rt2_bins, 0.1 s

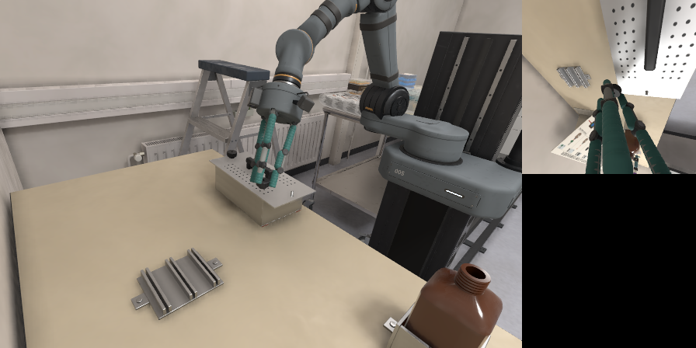R 512 -167 127, 45 24 -86, -75 -43 -51, 36. Base. Camera 876 233 409, -60 -66 -45, -76 64 7

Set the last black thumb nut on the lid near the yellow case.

0 116 134 128 128 130 136 191 128 128 128
